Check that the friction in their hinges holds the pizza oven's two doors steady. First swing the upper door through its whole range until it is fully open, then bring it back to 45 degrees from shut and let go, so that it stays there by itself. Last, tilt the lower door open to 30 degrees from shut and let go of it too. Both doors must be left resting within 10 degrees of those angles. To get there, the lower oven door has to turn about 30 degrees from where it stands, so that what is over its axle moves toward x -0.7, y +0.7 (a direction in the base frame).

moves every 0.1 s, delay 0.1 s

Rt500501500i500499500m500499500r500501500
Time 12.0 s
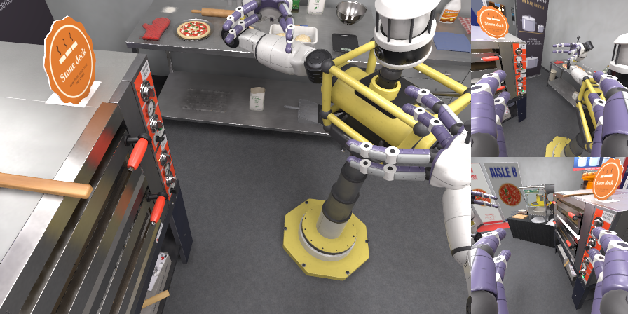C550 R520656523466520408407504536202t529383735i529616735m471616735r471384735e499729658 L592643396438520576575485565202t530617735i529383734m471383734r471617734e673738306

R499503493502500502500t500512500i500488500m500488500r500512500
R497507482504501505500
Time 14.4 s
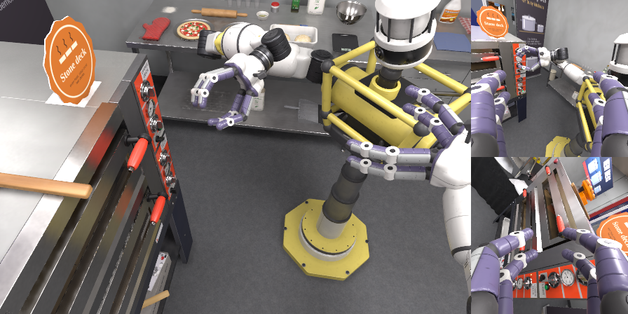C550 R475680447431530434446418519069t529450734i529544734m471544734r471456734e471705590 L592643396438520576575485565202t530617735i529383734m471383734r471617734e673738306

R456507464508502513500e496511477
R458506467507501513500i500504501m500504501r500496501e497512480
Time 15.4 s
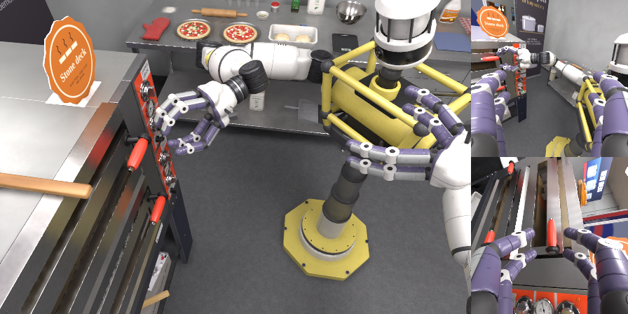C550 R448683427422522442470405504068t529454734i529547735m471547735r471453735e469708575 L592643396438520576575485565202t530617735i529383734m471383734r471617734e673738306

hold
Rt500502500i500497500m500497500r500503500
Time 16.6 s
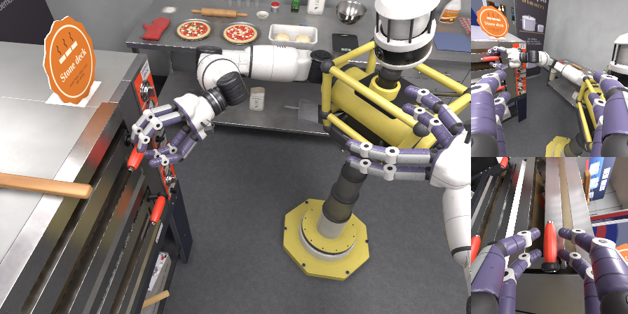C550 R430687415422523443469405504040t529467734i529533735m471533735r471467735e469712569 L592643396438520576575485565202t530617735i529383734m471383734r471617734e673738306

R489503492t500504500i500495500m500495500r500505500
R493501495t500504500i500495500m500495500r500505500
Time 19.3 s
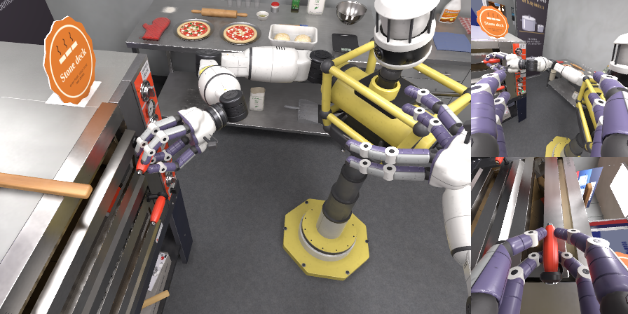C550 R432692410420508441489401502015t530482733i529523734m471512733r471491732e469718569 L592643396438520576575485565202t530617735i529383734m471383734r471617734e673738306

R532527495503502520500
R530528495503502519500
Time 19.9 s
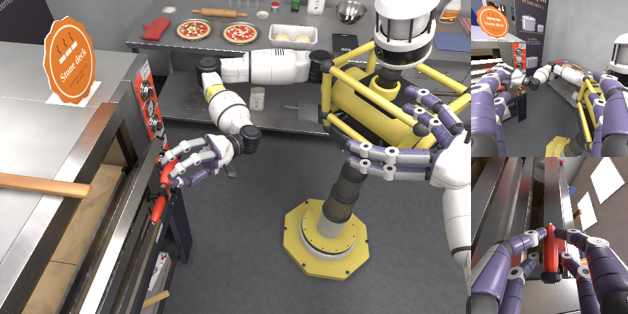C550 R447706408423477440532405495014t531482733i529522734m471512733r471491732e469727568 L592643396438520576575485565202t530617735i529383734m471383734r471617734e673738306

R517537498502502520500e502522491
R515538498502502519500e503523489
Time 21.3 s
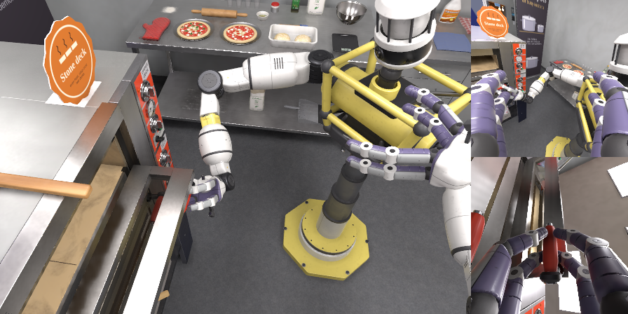C550 R453744407463435434592463486011t532485732i529521734m471512733r471491732e470744566 L592643396438520576575485565202t530617735i529383734m471383734r471617734e673738306

R502512500498501500500
hold
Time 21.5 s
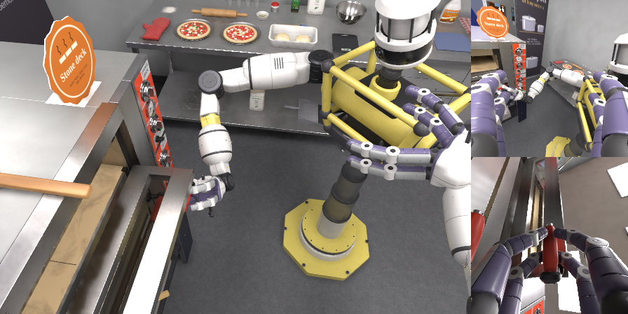C550 R453744407463435434592462486011t532485732i529521734m471512733r471491732e470744566 L592643396438520576575485565202t530617735i529383734m471383734r471617734e673738306

hold
R504507500496502498500
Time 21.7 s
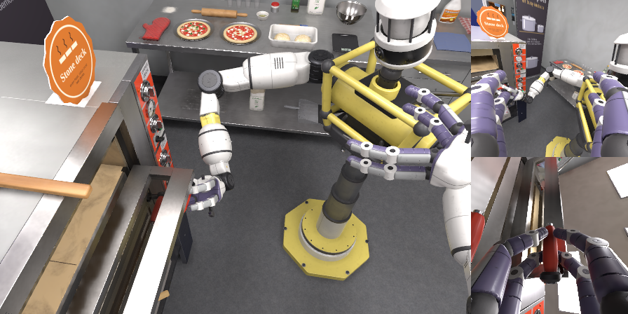C550 R453744407463435433592463486011t532485732i529521734m471512733r471491732e470744566 L592643396438520576575485565202t530617735i529383734m471383734r471617734e673738306

R506502500496502495500
R508491499495502490500e501504494
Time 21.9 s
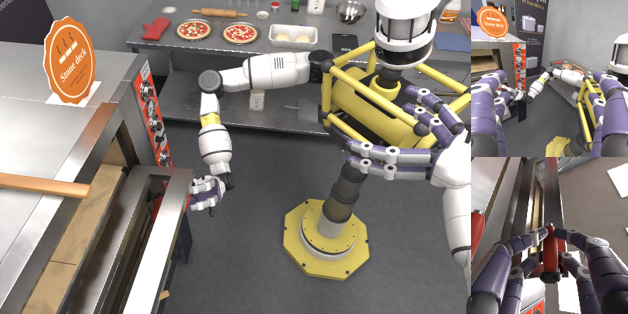C550 R453744407462436433591462486011t532485732i529521734m471512733r471491732e470744566 L592643396438520576575485565202t530617735i529383734m471383734r471617734e673738306

R510478499494501486500e501501492
R511466499492501483500e500497493
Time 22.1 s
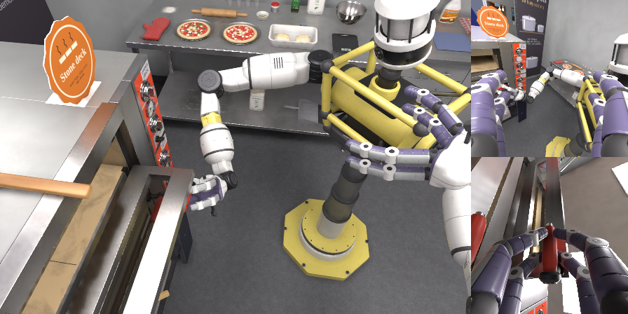C550 R453743407458439433588456485010t532484732i529520733m471511733r471491733e470743567 L592643396438520576575485565202t530617735i529383734m471383734r471617734e673738306

R509462499492502482500
R506461499492502482500
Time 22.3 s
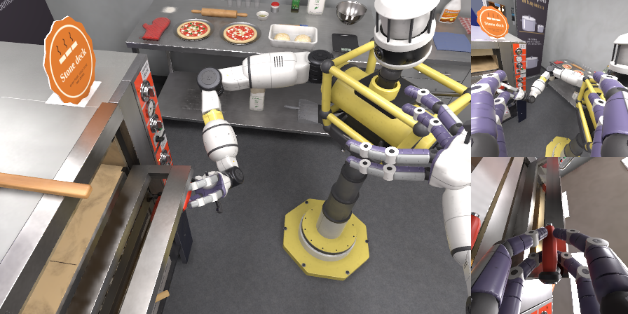C550 R454738407451443434583445486010t532484732i529520733m471511733r471490733e470741568 L592643396438520576575485565202t530617735i529383734m471383734r471617734e673738306

R503461499492502482500e500495490
R499461500492502483500m500466480e500491488
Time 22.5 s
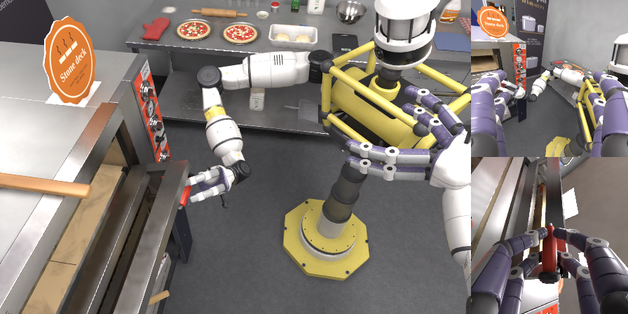C550 R455731407443449435574434486010t532485732i529520733m471511733r471490733e469739569 L592643396438520576575485565202t530617735i529383734m471383734r471617734e673738306

R497461501492503483500e499490490
R495464501493503485500e500491488
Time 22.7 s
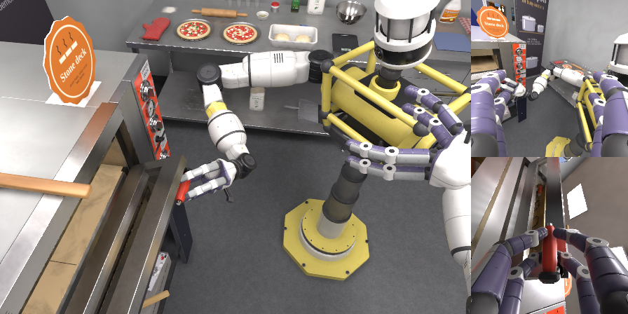C550 R454724407437456437564424488010t532485732i529520733m471511733r471490733e469736569 L592643396438520576575485565202t530617735i529383734m471383734r471617734e673738306

R494468501494503488500e500493490
R495475501494503491500e500495490
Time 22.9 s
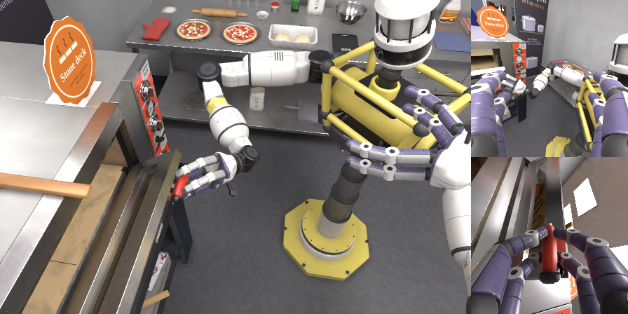C550 R453718407431463437554417490010t532485732i529520733m471511733r471490733e469733569 L592643396438520576575485565202t530617735i529383734m471383734r471617734e673738306

R497483501495503495500
R499490500
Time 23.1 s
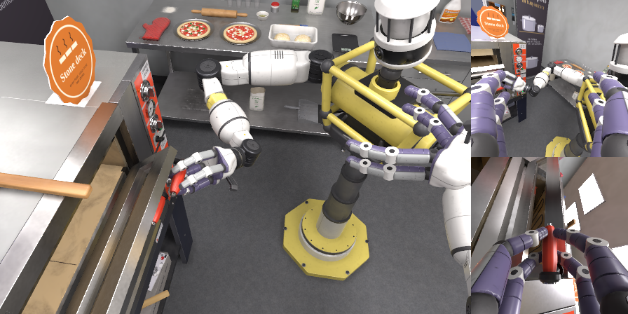C550 R451714407429468438547412491010t532485732i529521733m471511733r471490733e469731569 L592643396438520576575485565202t530617735i529383734m471383734r471617734e673738306

R501494500497504501500
hold
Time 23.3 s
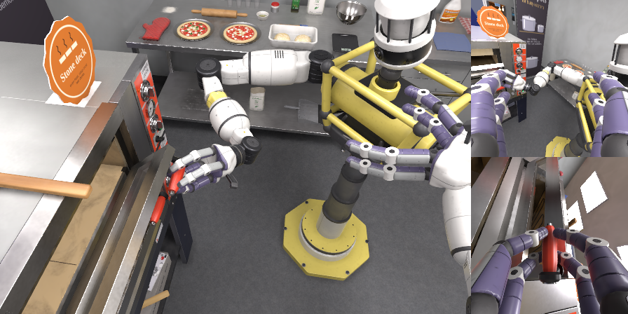C550 R451713407428469438545411492010t532485732i529521733m471511733r471490732e469730569 L592643396438520576575485565202t530617735i529383734m471383734r471617734e673738306

hold
Rt498518492i500470487m500474486r500526486
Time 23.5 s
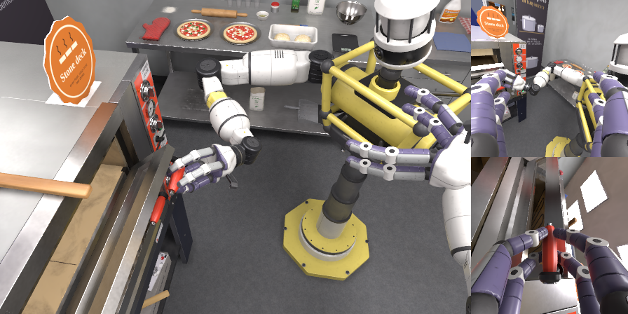C550 R451713407428469438545411492010t532485732i529521733m471511733r471490733e469731569 L592643396438520576575485565202t530617735i529383734m471383734r471617734e673738306

R502497501t499506498i500490496m500491496r500509496
R503497501t500499500i500501500m500501500r500499500
R505498503t500497500i500503500m500503500r500497500
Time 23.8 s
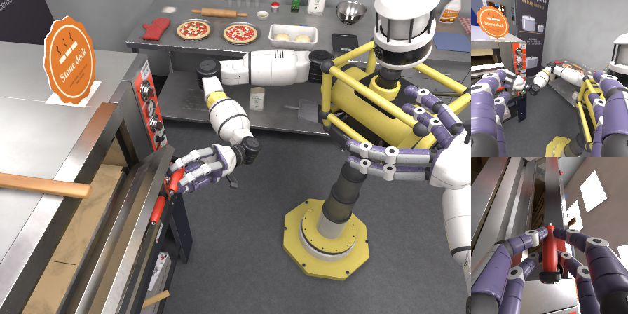C550 R451713407428469438545411492011t532485732i529521733m471511733r471490733e469731569 L592643396438520576575485565202t530617735i529383734m471383734r471617734e673738306

R509500506t499496500i500505500m500505499r500496499
R515505511t498482501i500518501m500524500r500478499
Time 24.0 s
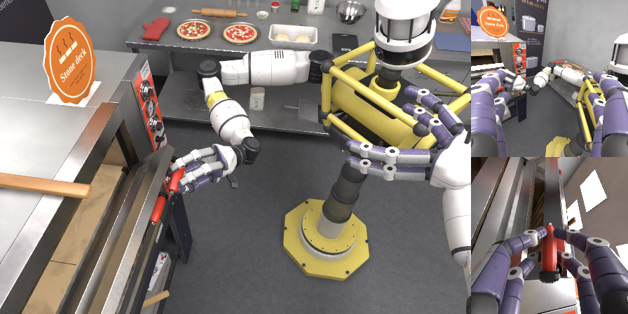C550 R451712408428468439546411492015t533482732i529522733m471513734r471486734e469731568 L592643396438520576575485565202t530617735i529383734m471383734r471617734e673738306

R526514519498502498500t497470501i500527501m500539500r500465498e501512499
R535523526498501495500t498475502i500519501m500537500r500466497e501514503
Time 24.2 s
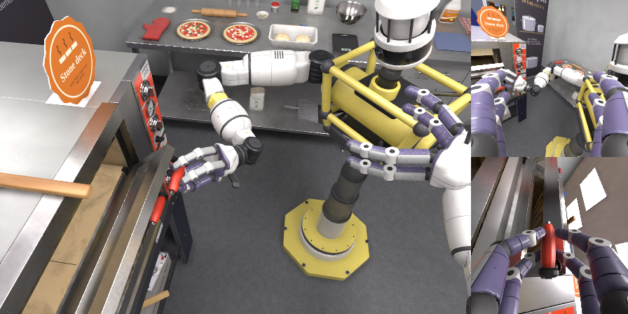C550 R453713410427467440546412492027t532476733i529528734m471521733r471475735e469732568 L592643396438520576575485565202t530617735i529383734m471383734r471617734e673738306

R535530529497501491500t499490501m500515500r500481499e502519502
R528536527497502487500m500499501r500499501e503524498
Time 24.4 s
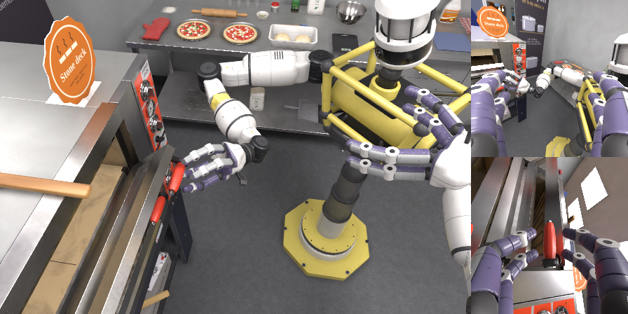C550 R461717415426470440543410493066t530454734i529546735m471549734r471452733e469735570 L592643396438520576575485565202t530617735i529383734m471383734r471617734e673738306

R518539521496502483500m500493501r500507502e503524497
R510539515496502481500
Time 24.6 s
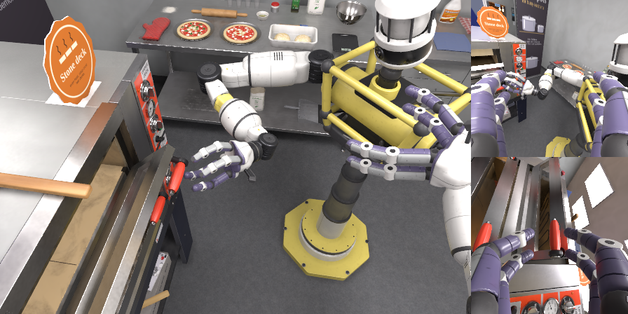C550 R467725421423475441535406494068t530453734i529547735m471551734r471446733e469739571 L592643396438520576575485565202t530617735i529383734m471383734r471617734e673738306

R499536510496502480500m500498500
R492535507497501480500r500502500e503518506
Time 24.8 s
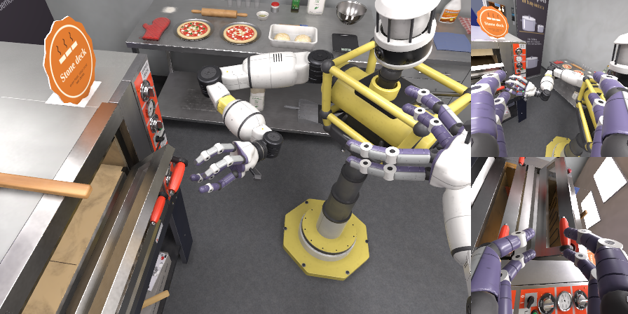C550 R469733424421484441522402497068t530453734i529547735m471547735r471451734e470744571 L592643396438520576575485565202t530617735i529383734m471383734r471617734e673738306

R485533504497501481500e502512510
R480533503497500480500e503510514
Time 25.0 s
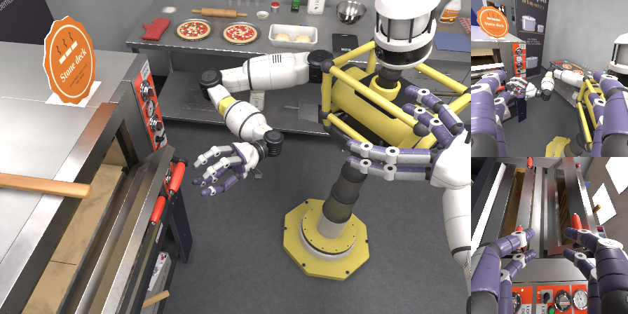C550 R467741426419494442508400499068t530453734i529547735m471547735r471453735e471748573 L592643396438520576575485565202t530617735i529383734m471383734r471617734e673738306

R473534502497500480500e502508521
R467535503498500481500
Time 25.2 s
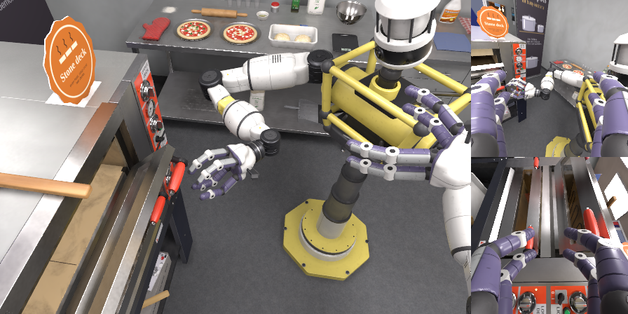C550 R464748426418504443494400501068t530453734i529547735m471547735r471453735e471750575 L592643396438520576575485565202t530617735i529383734m471383734r471617734e673738306

R467530503498500485500
R468526503499499489500
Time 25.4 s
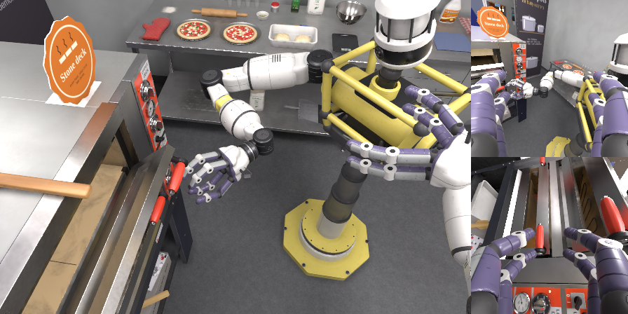C550 R457756426419514443480402504068t530453734i529547735m471547735r471453735e472752579 L592643396438520576574485565202t530617735i529383734m471383734r471617734e673738306

R477517503499499494500
R485510503
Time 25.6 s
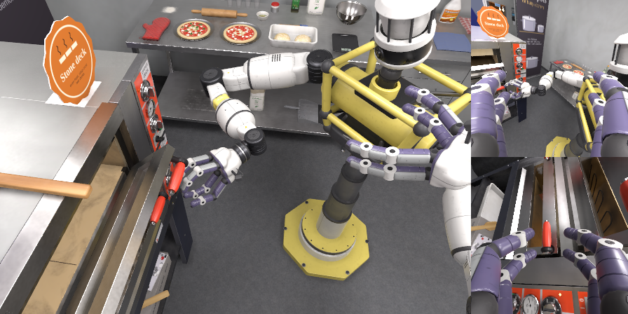C550 R451761427421521443472404505068t530453734i529547735m471547735r471453735e472753584 L592643396438520576574485565202t530617735i529383734m471383734r471617734e673738306

R494504501
hold
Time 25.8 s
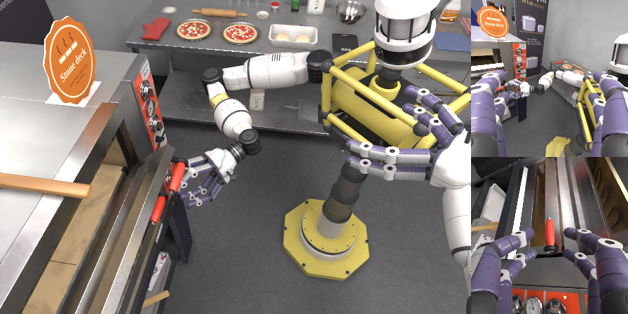C550 R447764427421522442469405505068t530453734i529547735m471547735r471453735e473754586 L592643396438520576575485565202t530617735i529383734m471383734r471617734e673738306

R500500500
hold
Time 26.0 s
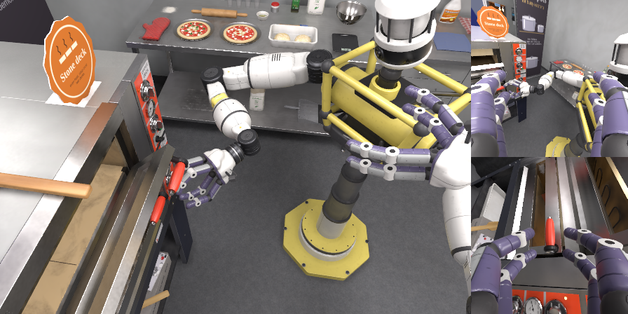C550 R447764427421522442470405505068t530453734i529547735m471547735r471453735e473754587 L592643396438520576575485565202t530617735i529383734m471383734r471617734e673738306

R499500500t500505500i500495500m500495500r500505500
R495501496e498494499
R489503492t500505500i500495500m500495500r500505500e499497495
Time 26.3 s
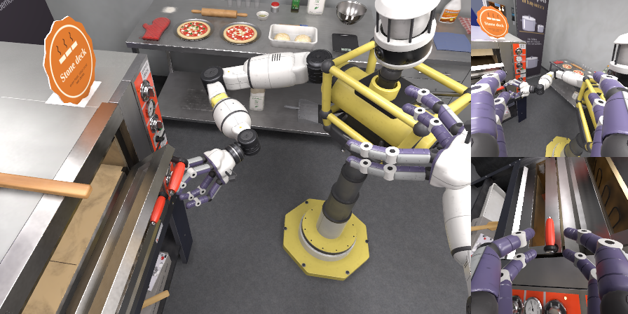C550 R447764427421522442470405505066t530454734i529546735m471546735r471454735e473754587 L592643396438520576575485565202t530617735i529383734m471383734r471617734e673738306

R482505487t500505500i500495500m500495500r500505500e499499493
R477508483t500505500i500495500m500495500r500505500
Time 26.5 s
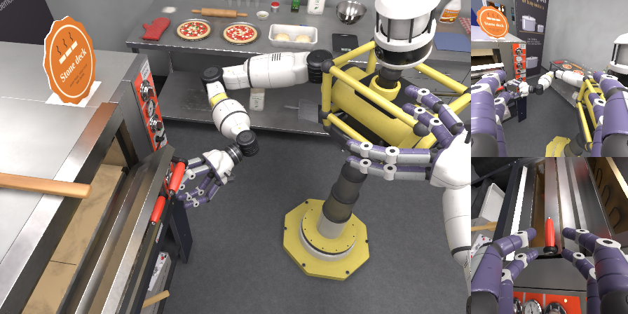C550 R444765426421521442470405505058t530458734i529542735m471542735r471458734e472753586 L592643396438520576575485565202t530617735i529383734m471383734r471617734e673738306

R474507481t500505500i500495500m500495500r500505500
R474508481t500505500i500495500m500495500r500505500
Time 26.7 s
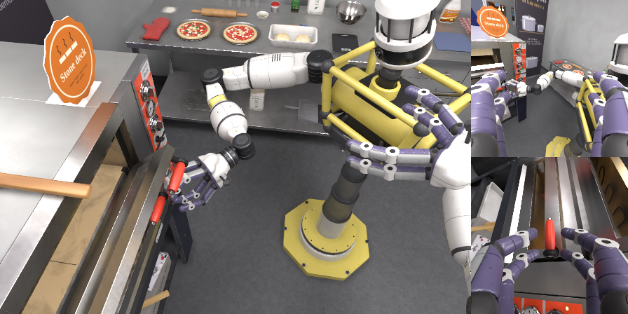C550 R440766422421522442470405505052t530462734i529539735m471539735r471461734e472753583 L592643396438520576575485565202t530617735i529383734m471383734r471617734e673738306

R476507483t500504500i500495500m500495500r500505500e500501490
R478507484t500504500i500495500m500495500r500505500e499497491
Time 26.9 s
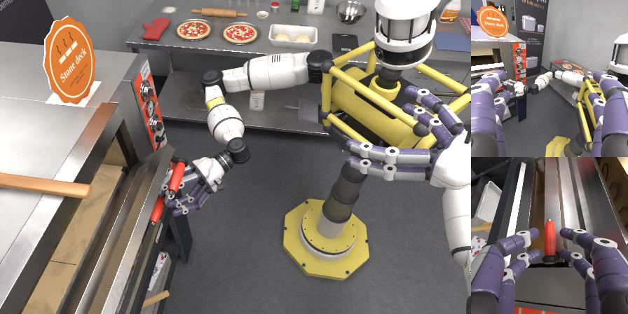C550 R434768418421522443470405505046t530465734i529536735m471536735r471464734e472754581 L592643396438520576575485565202t530617735i529383734m471383734r471617734e673738306

R482505487500499500500t500504500i500495500m500495500r500505500e499497494
R486505491t500504500i500495500m500495500r500505500e500501495
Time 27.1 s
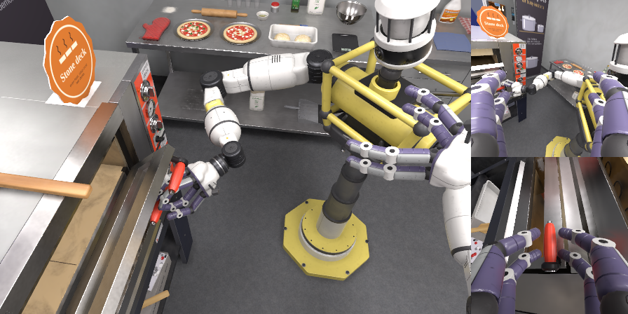C550 R430769415421522443470405505040t530468734i529533735m471533735r471467734e472754578 L592643396438520576575485565202t530617735i529383734m471383734r471617734e673738306

R491503494t500504500i500495500m500495500r500505500
R495502496t500504500i500495500m500495500r500505500
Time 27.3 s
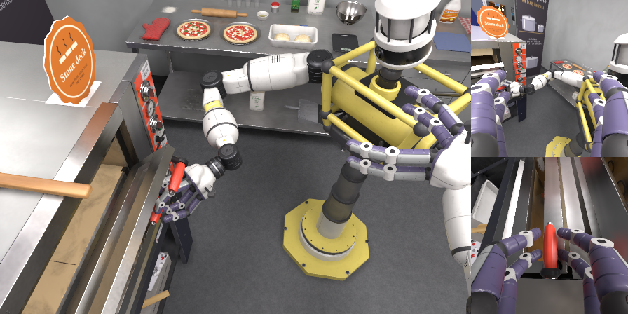C550 R426770413421522442470405505034t530470734i529530735m471530735r471470734e472754577 L592643396438520576575485565202t530617735i529383734m471383734r471617734e673738306

R498501498t500504500i500495500m500495500r500505500
Rt500504500i500495500m500495500r500505500
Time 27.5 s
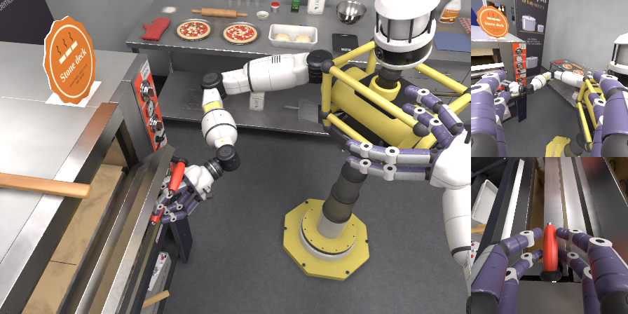C550 R425770412421522442470405505028t530473734i529527735m471527735r471473734e472754577 L592643396438520576575485565202t530617735i529383734m471383734r471617734e673738306

Rt500504500i500495500m500495500r500505500
R500500500t500504500i500500499m500495500r500505500
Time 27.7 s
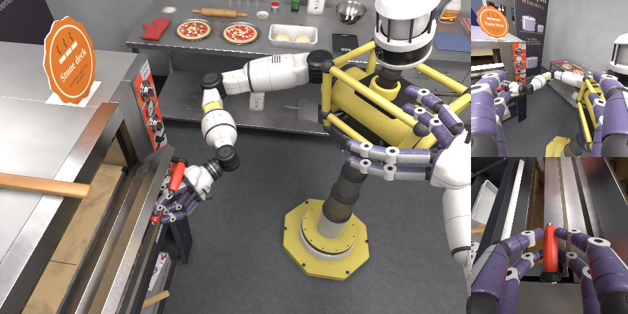C550 R425770411422522442470405505023t530476734i529524735m471524735r471476734e472754577 L592643396438520576575485565202t530617735i529383734m471383734r471617734e673738306

Rt500504500i500501499m500495500r500505500
Rt500504500i500501500m500495500r500505500
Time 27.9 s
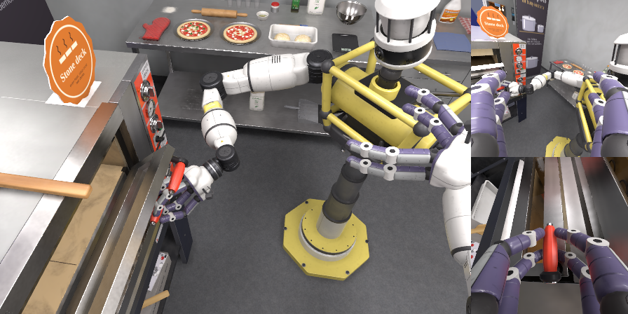C550 R425770411422522442470405505020t530478734i529524735m471521735r471479734e472754577 L592643396438520576575485565202t530617735i529383734m471383734r471617734e673738306

Rt500499500m500499500r500505500
Rr500505500
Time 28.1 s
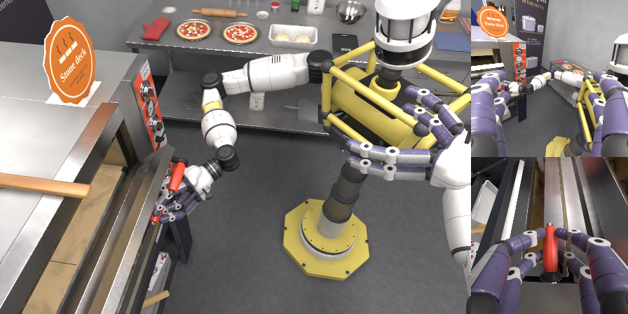C550 R425771411422522442470405505019t530480735i529525734m471519735r471482735e472754577 L592643396438520576575485565202t530617735i529383734m471383734r471617734e673738306

Rr500501500
Rt500511496i500484494m500483493r500514493
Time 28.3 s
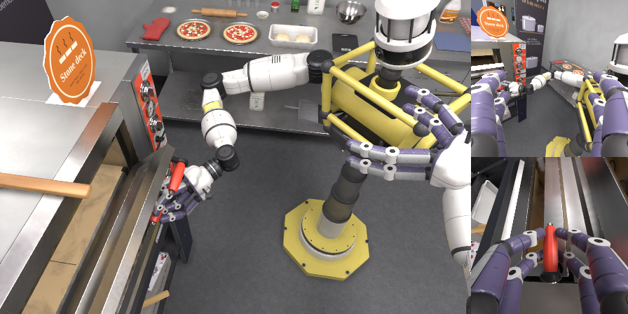C550 R425771411422522442470405505021t530478734i529525735m471519735r471485735e472754577 L592643396438520576575485565202t530617735i529383734m471383734r471617734e673738306

Rt500522491i500470487m500469486r500528486
Rt500521491i500471487m500470486r500528486
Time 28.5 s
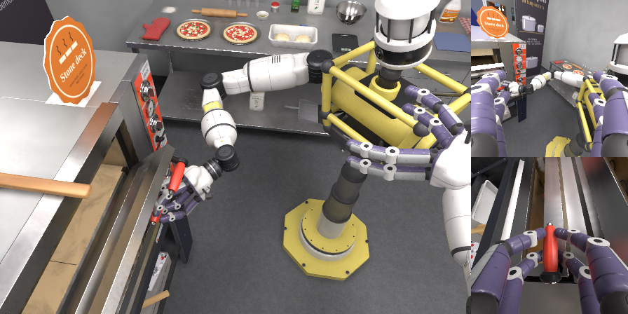C550 R425770411422522442470405505016t530481734i529522734m471515734r471487733e472754577 L592643396438520576575485565202t530617735i529383734m471383734r471617734e673738306

Rt500523490i500468485m500470485r500529485
Rt499525489i500464483m500467483r500531483
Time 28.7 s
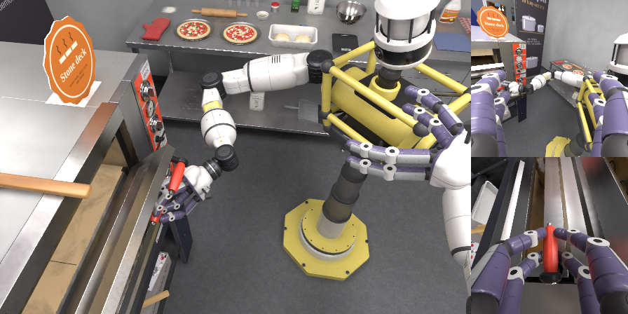C550 R424771411422522441470405505015t530482733i529522733m471513733r471490733e472754577 L592643396438520576575485565202t530617735i529383734m471383734r471617734e673738306

Rt499528487i500460480m500464480r500534481
hold
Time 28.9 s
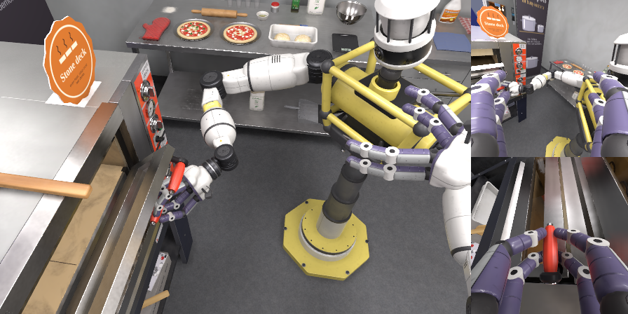C550 R424771411423522440470405504014t530482733i529522733m471513733r471490732e472754578 L592643396438520576575485565202t530617735i529383734m471383734r471617734e673738306

Rt499527487
R505500500501503501500
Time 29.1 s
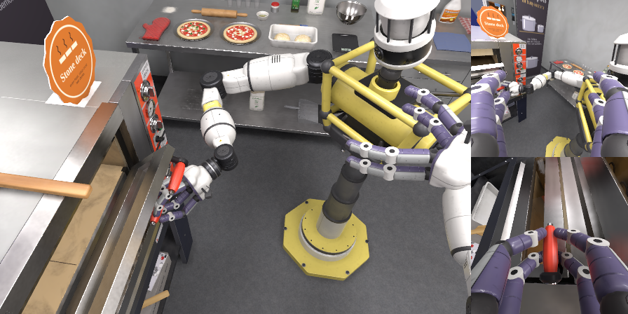C550 R424771411423522440470405504014t530482733i529522733m471512733r471491732e472754578 L592643396438520576575485565202t530617735i529383734m471383734r471617734e673738306

R508502499501503503500
R515505498501503506500
